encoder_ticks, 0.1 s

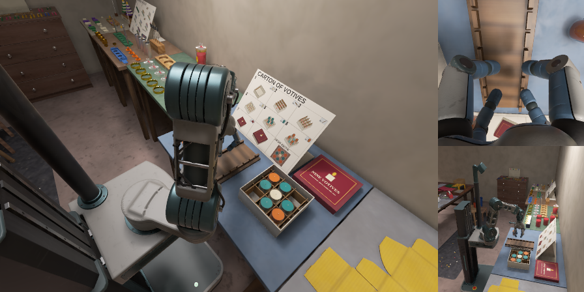R joints 63 -99 8 118 1 55 -5, 399 44 112, 0 0 -100, 76 65 0, 53, tips 0 -36 158, 36 0 157, 0 36 157, -36 0 158. Torso joints 543. Base. Camera 18 -337 694, 48 49 -73, 74 -67 4
2761,921,2134,3386,2054,2672,1993,53,0,-36,158,36,0,157,0,36,157,-36,0,158,543,0,0,2048

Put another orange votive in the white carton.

2767,823,2174,3338,2048,2680,2089,53,0,-36,158,36,0,157,0,36,157,-36,0,158,544,0,0,2048
